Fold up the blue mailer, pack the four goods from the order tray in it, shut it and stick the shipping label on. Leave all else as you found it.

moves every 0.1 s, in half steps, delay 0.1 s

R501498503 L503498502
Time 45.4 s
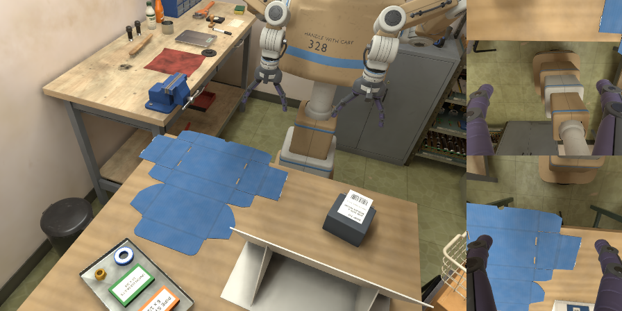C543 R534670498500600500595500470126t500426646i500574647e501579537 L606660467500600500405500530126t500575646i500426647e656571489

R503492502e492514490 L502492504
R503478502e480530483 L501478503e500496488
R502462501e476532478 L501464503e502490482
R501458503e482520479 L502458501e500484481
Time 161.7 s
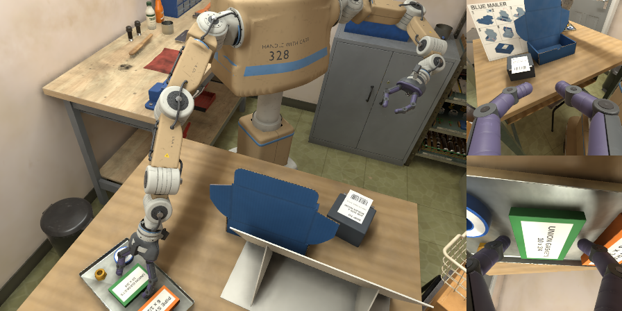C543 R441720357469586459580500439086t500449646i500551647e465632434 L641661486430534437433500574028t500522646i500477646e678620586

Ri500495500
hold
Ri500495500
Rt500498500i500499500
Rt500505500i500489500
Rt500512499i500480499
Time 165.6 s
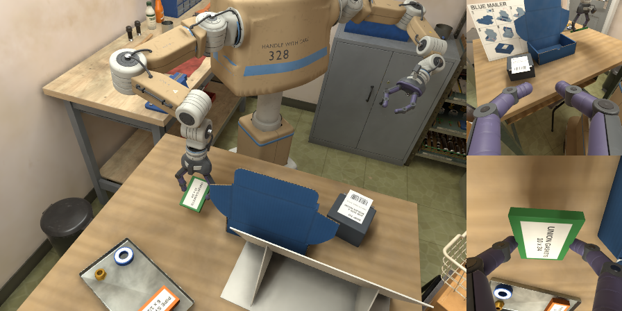C543 R481700421497600492593500463064t500459646i500539646e438613445 L641661486430534437433500574028t500522646i500477646e678620586

R604478499481490507500e615472428
R609484480476492509500e644464431
R608492470471494508500e663460446
R602504464470498510500e668466468
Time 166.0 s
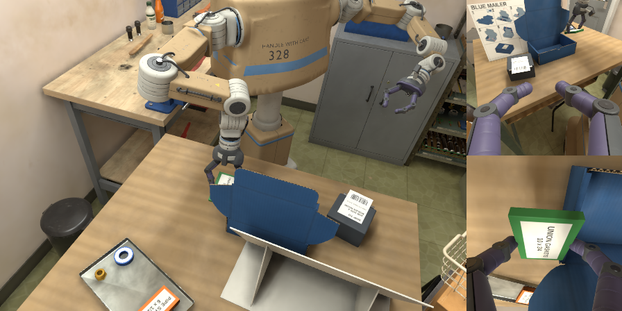C543 R504696421493597478595500470064t500459646i500539646e461608431 L641661486430534437433500574028t500522646i500477646e678620586

R600514461469500509500e670486488
R588534465471500508500e643522504
R570554475478498505500e609548514
R544570485485498502500e573558515
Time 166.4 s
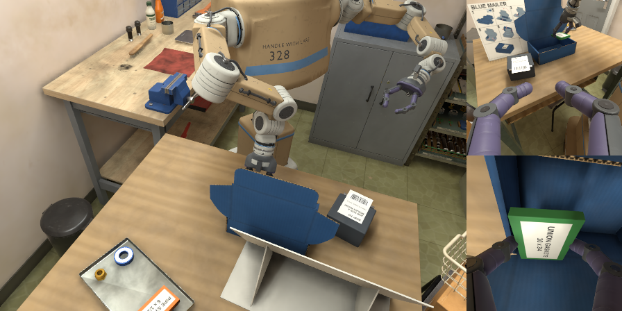C543 R525700412486590458595501470064t500459646i500539646e495606427 L641661486430534437433500574028t500522646i500477646e678620586

R524580491490500501500
R508570498496500500500
R499554502
R495532504
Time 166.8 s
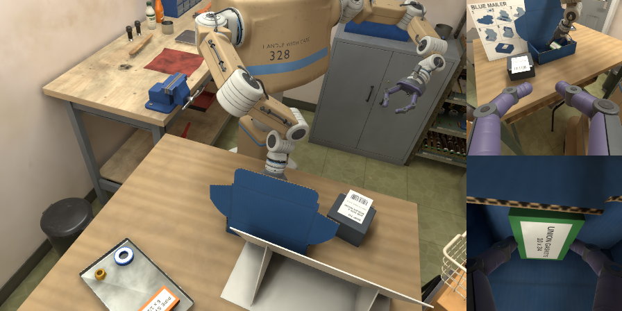C543 R532713409484586451595501470064t500459646i500539646e507618430 L641661486430534437433500574028t500522646i500477646e678619586

R495516504
hold
hold
hold
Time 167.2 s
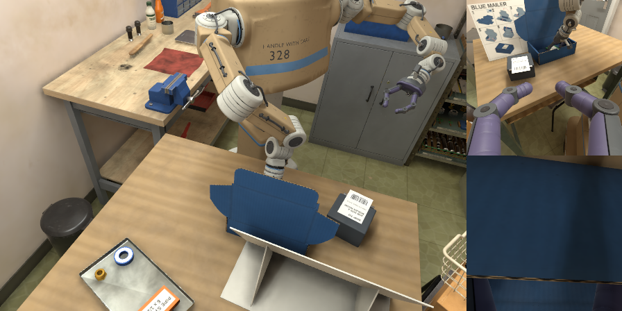C543 R532720409485586451596500471064t500459646i500539646e508621431 L641661486430534437433500574028t500522646i500477646e678619586

hold
hold
R496498500
R494498499
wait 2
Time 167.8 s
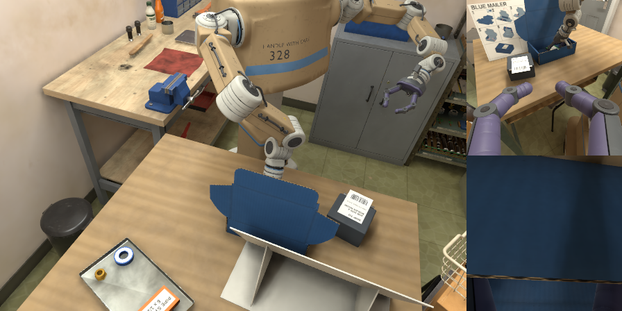C543 R531720409485586451596500471064t500459646i500539646e507621431 L641661486430534437433500574028t500522646i500477646e678619586

hold
Rt500509499i500487498
Rt500499500i500499500
Rt500498500i500502500
Rt500496500i500504500
Rt500494500i500507500
Rt500494500i500507500
Rt500497500i500504500
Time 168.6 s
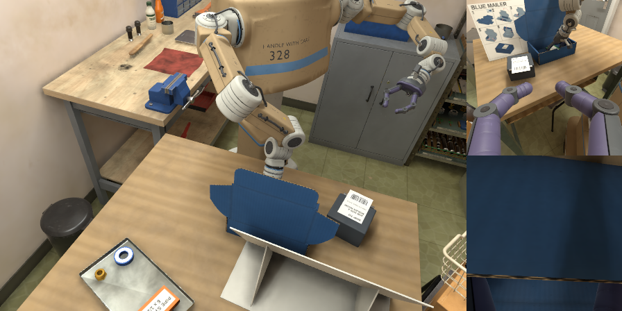C543 R531720409485586451596500471073t500454646i500543646e507621431 L641661486430534437433500574028t500522646i500477646e678619586

hold
Rt500501500
hold
R497492501
R497478501
R495454504
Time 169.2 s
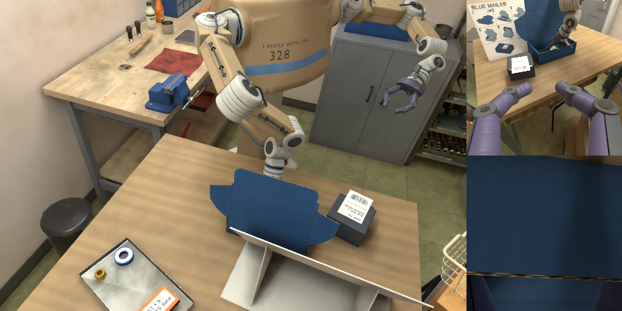C543 R531719409485586451596500471079t500452646i500547646e507621431 L641661486430534437433500574028t500522646i500477646e678619586

R492428505e490448489
R478416510506498499500e478420486
R455418519514496497500e446414485
R431436528522494495500
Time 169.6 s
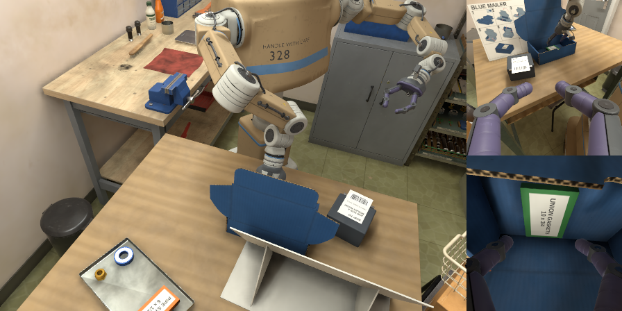C543 R531709410486586451596499471079t500452646i500547646e503610429 L641661486430534437433500574028t500522646i500477646e678619586

R410462536530492493500
R398484540535490493500
R390496540536490494500
R388504536534490495500
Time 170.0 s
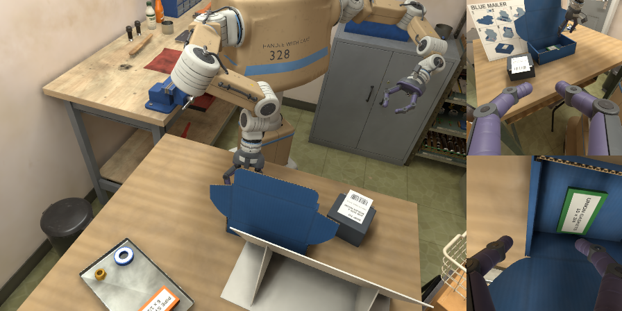C543 R512697418493595469597500478079t500452646i500547646e476600428 L641661486430534437433500574028t500522646i500477646e678619586

R389510530529492495500
R390514514524494496500
R395516491515494498500
R398516467507494500500
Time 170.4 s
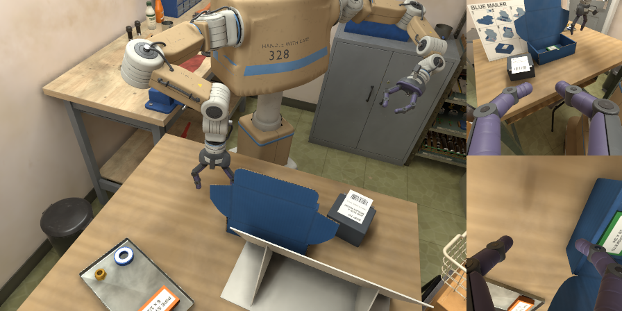C543 R489700424498599490599500484079t500452646i500547646e445604439 L641661486430534437433500574028t500522646i500477646e678619586

R405514444500494500500e452524543 Le500504496
R409512430493494500500
R408510424486494503500
R409508422482494503500
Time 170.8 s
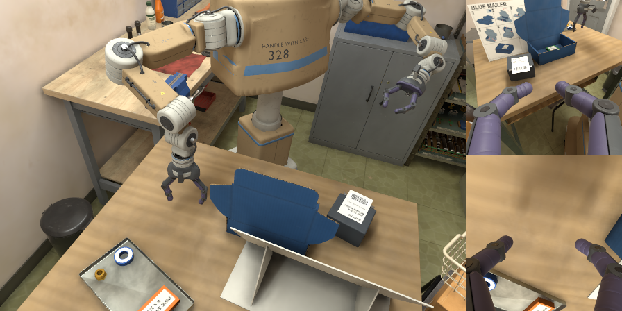C543 R469703413500600492599499488079t500452646i500547646e433608450 L641661486430534437433500574028t500522646i500477646e678620586

R413504425479496503500
R413502425479496503500
R414500423479496503500
R416500422482496503500
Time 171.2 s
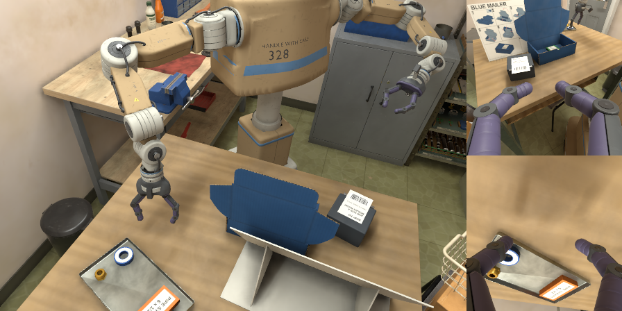C543 R449705396499598479600499492079t500452646i500547646e429610454 L641661486430534437433500574028t500522646i500477646e678620586

R425500428486496503500
R440498441489496503500
R460496459492498502500
R480496478494500501500
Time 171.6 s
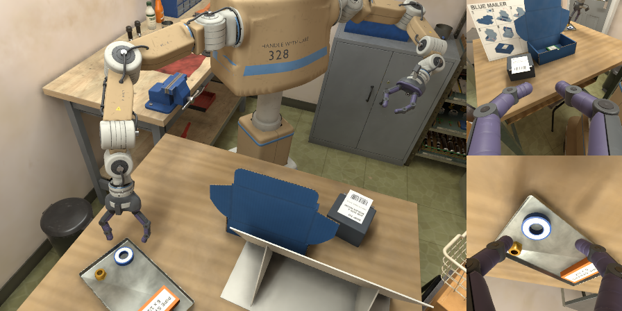C543 R432706381499595470600499495079t500452646i500547646e432611450 L641661485430534437433500574028t500522646i500477646e678620586

R494498494496500502500
R500496500
hold
hold
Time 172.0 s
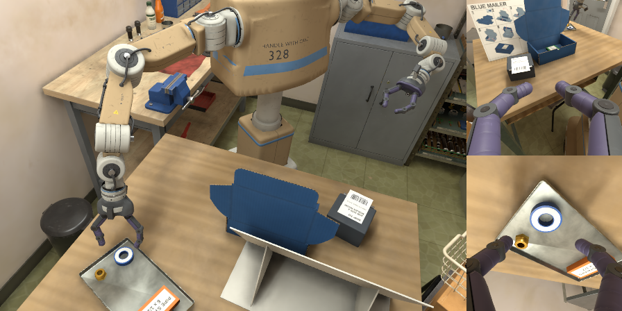C543 R429706378498595468600500495079t500452646i500547646e434612449 L641661486430534437433500574028t500522646i500477646e678620586

hold
hold
R505496503
hold
hold
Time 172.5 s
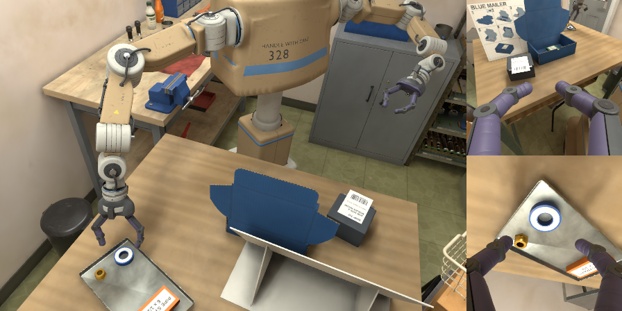C543 R430706377498595468600500495079t500452646i500547646e433612449 L641661486430534437433500574028t500522646i500477646e678620586

R501506503498498499500t500503500i500496500
R501518503500496500500t500504500i500494500
R500532504500492500500t500504500
R500540504500490500500t500503500
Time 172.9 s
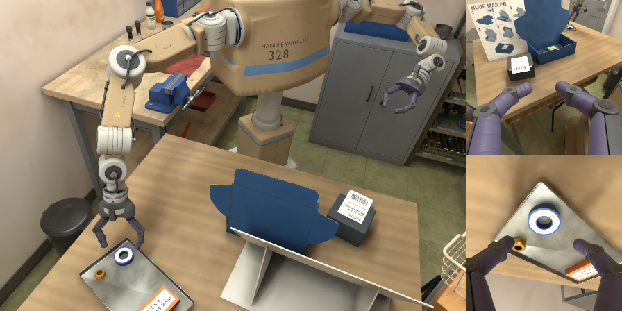C543 R430709377499595468600500497072t500455646i500544646e434612448 L641661486430534437433500574028t500522646i500477646e678620586

R501542503500492500500i500497500
R501536503t500506500i500490500
R500526504t500503500i500495500
R501514503t500501500i500501500
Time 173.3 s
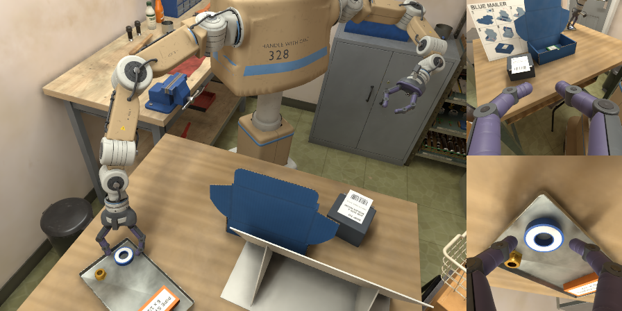C543 R430718378501595468600500502062t500459646i500537646e438617445 L641661485430534437433500574028t500522646i500477646e678620586

R501504503t500498500
hold
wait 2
Rt500505500i500495500
hold
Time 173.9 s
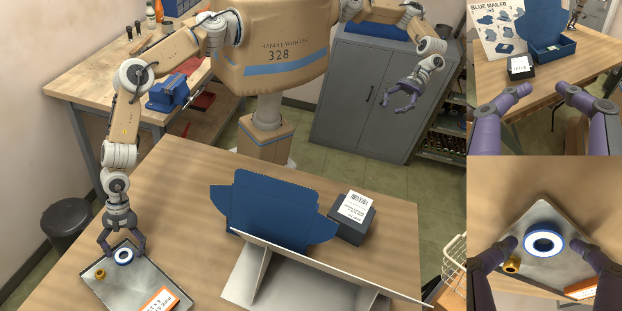C543 R430719378500595468600500501065t500458646i500540646e439618445 L641661486430534437433500574028t500522646i500477646e678620586

Rt500505500
Rt500505500i500495500
Rt500505500i500495500
Rt500505500
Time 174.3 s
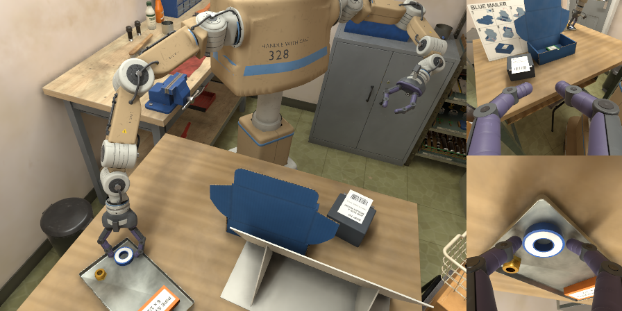C543 R430719378500595468600500501055t500464646i500535646e439618445 L641661486430534437433500574028t500522646i500477646e678620586

Rt500500501i500500501
Rt500504499i500492499
Rt500510498i500484497
Rt500514497i500479495
Rt500513497
Rt500515497i500479495
R499494502
R499490502
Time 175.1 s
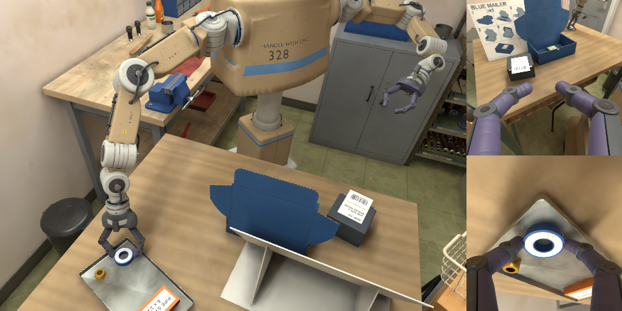C543 R430719378500595468600500501048t500468646i500531646e439618445 L641661486430534437433500574028t500522646i500477646e678620586

R501486503
R501474503
R501458503
R501444503
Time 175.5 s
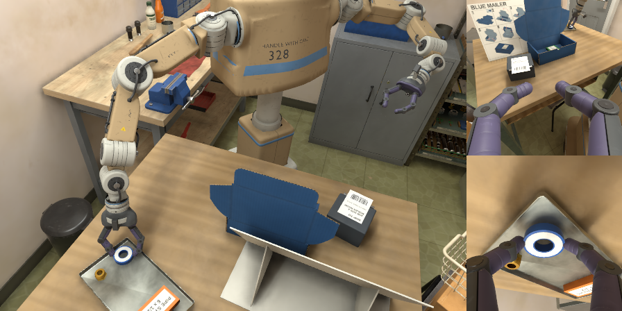C543 R430718378500595468600500502047t500468646i500532647e437617446 L641661486430534437433500574028t500522646i500477646e678620586

R501440503
R501450503
R501464503
R501482503
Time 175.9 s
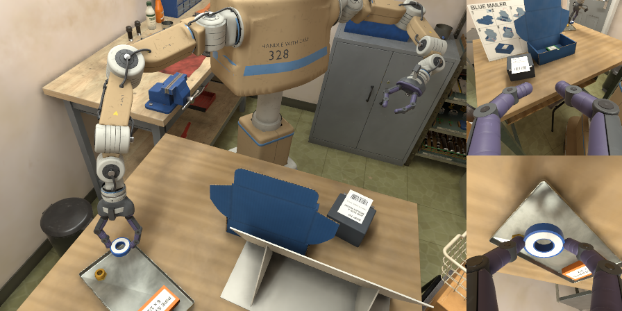C543 R430706378500595467600500501047t500468646i500532647e433612449 L641661486430534437433500574028t500522646i500477646e678620586

R501492503
hold
hold
R512496507500498500500
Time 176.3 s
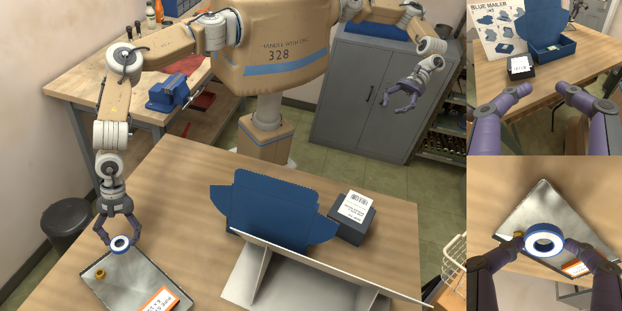C543 R430704378500595468600500501047t500468646i500532647e433611450 L641661486430534437433500574028t500522646i500477646e678620586

R527496514500496500500
R550498526503492499500
R570498539506488499500
R586498551509486501500
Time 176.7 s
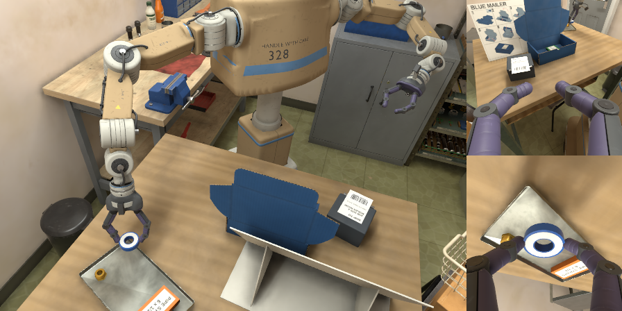C543 R438704381502595469600500506047t500468646i500532647e431611451 L640661486430534437433500574028t500522646i500477646e678620586

R592498560511486502500
R590496568515486502500
R586494577520486503500
R580494583522486502500
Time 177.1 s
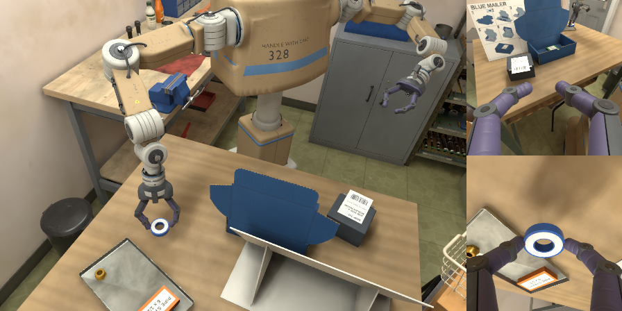C543 R457704394503597478599501516047t500468646i500532647e430610452 L641661486430534437433500574028t500522646i500477646e678620586

R577492585521486501500
R578488583518486502500
R582484584515486502500e529492469
R586480574508486503500e533490466
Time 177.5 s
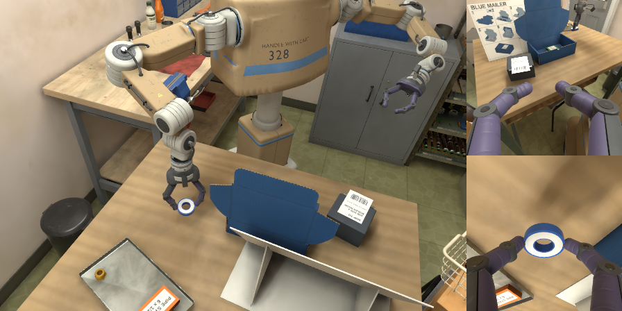C543 R474702412502600490597500526047t500468646i500532647e433610449 L641661486430534437433500574028t500522646i500477646e678620586

R588476559500486500500e537490464
R593474539493486496500e548492461
R602472518486486492500e560486457
R605478497484488492500
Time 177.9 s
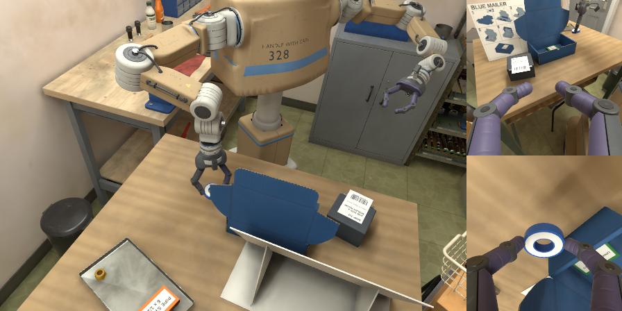C543 R491698422504599489594500535047t500468646i500532647e441608442 L641661486430534437433500574028t500522646i500477646e678620586

R609484480484492492500
R609494469490496494500
R609502464492498495500
R609504464493500496500
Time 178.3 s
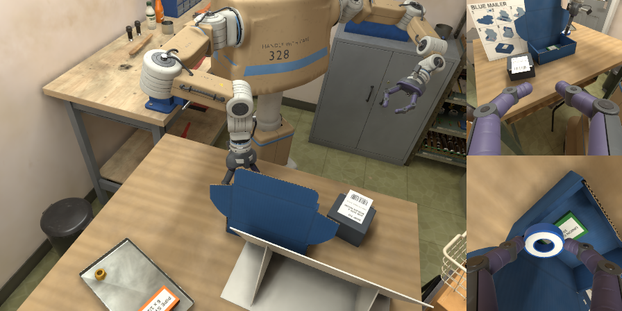C543 R518695417510597478591500541047t500468646i500532647e459606432 L641661486430534437433500574028t500522646i500477646e678620586

R607504465495500497500
R605508467497500498500
R597516469495500497500
R578534473493500496500e579522502
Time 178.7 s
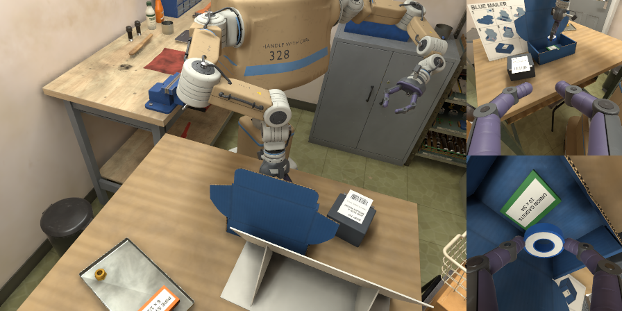C543 R541698409511596475591500541047t500468646i500532647e482608427 L641661486430534437433500574028t500522646i500477646e678620586

R559552478493500496500
R533566485493500496500
R514574492493500496500
R501562498
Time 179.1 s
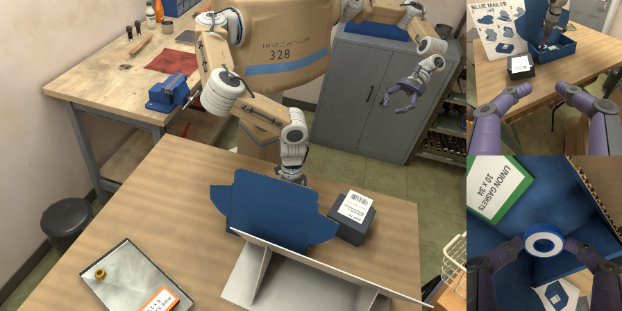C543 R553710405513595472591500540047t500468646i500532647e496615428 L641661486430534437433500574028t500522646i500477646e678619586

R496546500
R496528500
R494512501
R496502500
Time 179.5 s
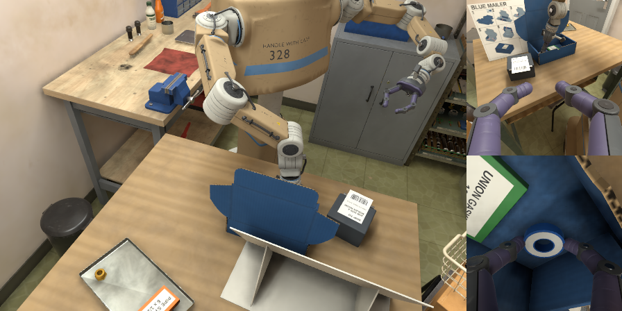C543 R553719404513595471591500540047t500468646i500532647e498622429 L641661486430534437433500574028t500522646i500477646e678619586

hold
hold
R496498502
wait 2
R494498501
R492498502
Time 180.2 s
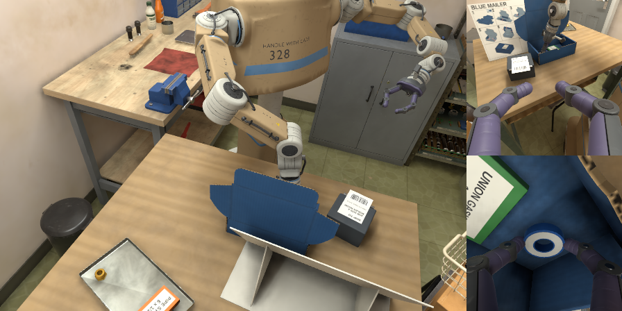C543 R553719404513595470591500540047t500468646i500532647e498622429 L641661486430534437433500574028t500522646i500477646e678619586

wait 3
Rt500509498i500487497
R497498501t500501500i500498500
Rt500498500i500502500
Rt500496500i500504500
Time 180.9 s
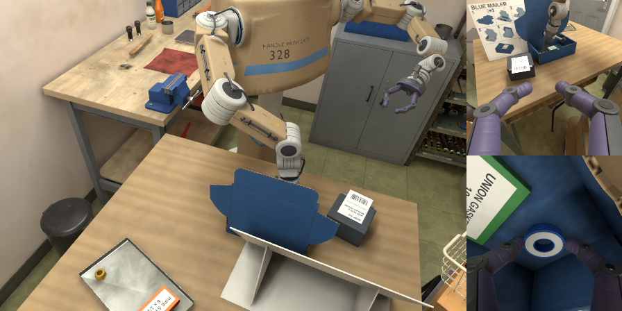C543 R553719404513595470591500540048t500468646i500532647e497622429 L641661486430534437433500574028t500522646i500477646e678619586

Rt500493500i500506500
Ri500506500
Ri500504500
Rt500499500
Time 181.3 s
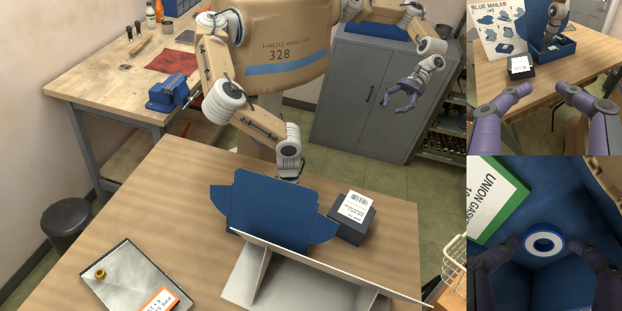C543 R553719404513595470591500540060t500461646i500538647e497623429 L641661486430534437433500574028t500522646i500477646e678619586

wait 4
R497492501
R497474501
R494450501
R489424503502502501500e487448490
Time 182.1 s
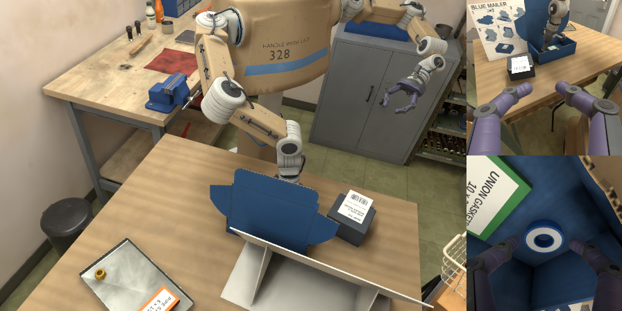C543 R553717404513595470591500541063t500460646i500539647e497621429 L641661486430534437433500574028t500522646i500477646e678619586

R474414508505506503500
R451422514507512504500
R428440521508514503500
R407466529506516501500
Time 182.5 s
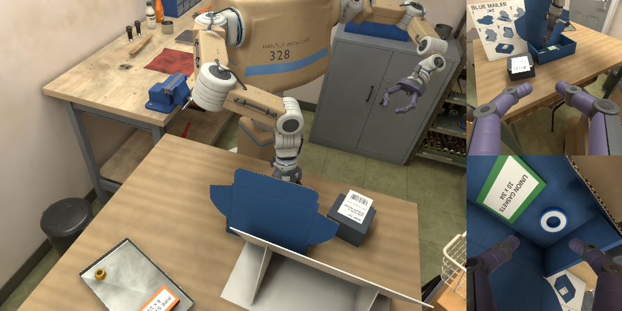C543 R546700406511596472594500535063t500460646i500539647e491611427 L641661486430534437433500574028t500522646i500477646e678620586

R392484537505518503500
R388494541503518502500
R388498541506518501500
R388502541511516502500e410496524 Le500500496
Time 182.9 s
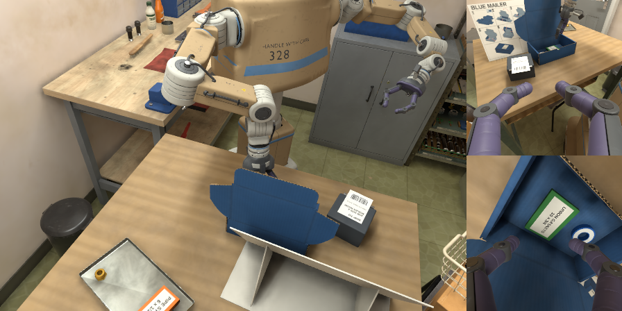C543 R523696414507596474597499524063t500460646i500539647e473608428 L641661486430534437433500574028t500522646i500477646e678620586

R385504542514516504500
R389506539517516503500
R389510530520516503500
R391514517520516503500
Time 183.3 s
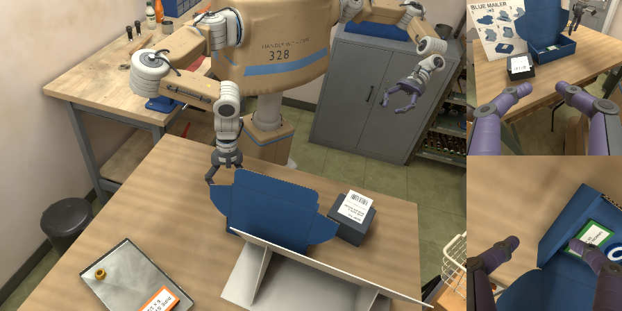C543 R500698423503599483599499512063t500460646i500539647e452608435 L641661486430534437433500574028t500522646i500477646e678620586

R392516499515516502500
R399516473508516503500
R404514450503516502500
R407512438496514502500
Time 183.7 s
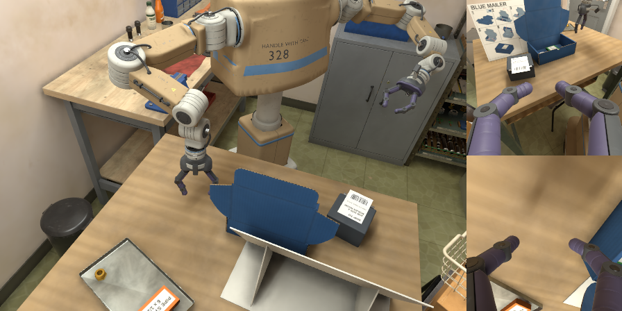C543 R477702420501600493600499500063t500460646i500539647e435610447 L641661486430534437433500574028t500522646i500477646e678620586

R408510431490514501500
R407508430485514502500
R404506431479512503500
R403502428476512504500
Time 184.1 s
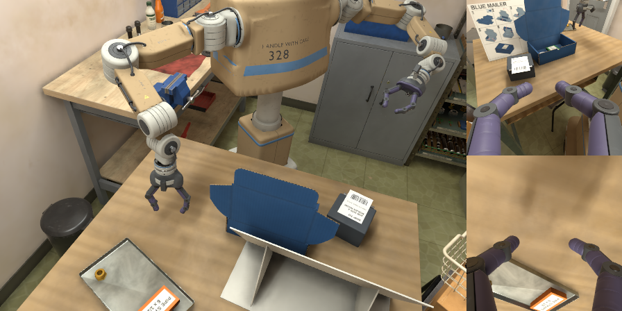C543 R457704405499599486599500490063t500460646i500539647e430610453 L641661486430534437433500574028t500522646i500477646e678620586

R411500428475510503500
R415500421474510505500
R418498416471508505500
R423498412470506507500
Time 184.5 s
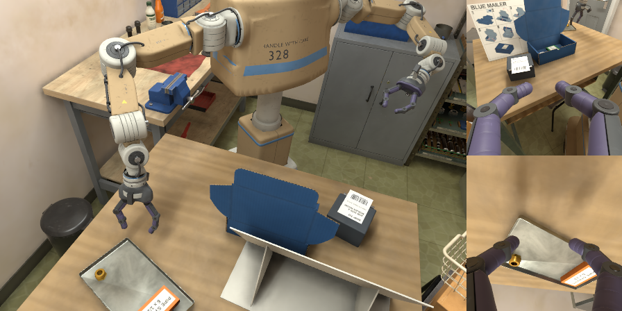C543 R437705388495595470598499482063t500460646i500539647e428611455 L641661486430534437433500574028t500522646i500477646e678620586

R428498415471506508500
R435496422472504506500e522510472
R445496433476504504500
R462494451482504503500
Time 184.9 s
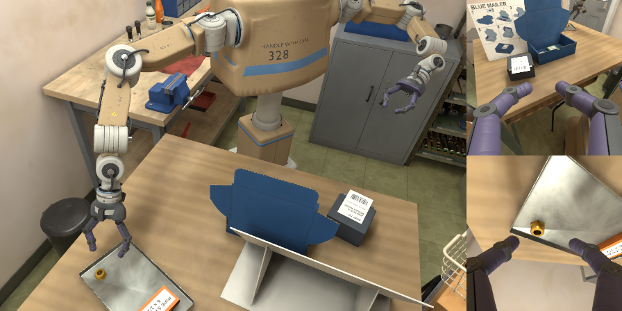C543 R421705370490587453598500479063t500460646i500539647e431613451 L641661485430534437433500574028t500522646i500477646e678620586

R479498473489502503500
hold
hold
R503496502497500501500
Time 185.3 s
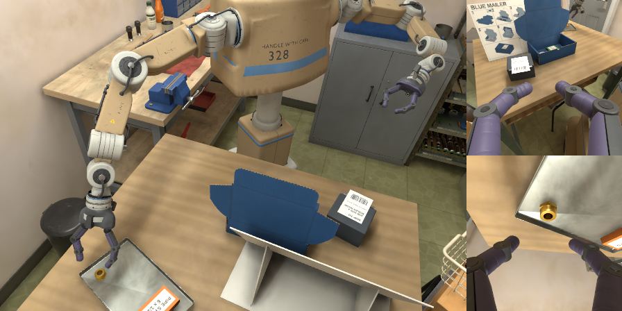C543 R417705364488584448597500478063t500460646i500539647e435615448 L640661486430534437433500574028t500522646i500477646e678620586

hold
hold
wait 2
R503496502
hold
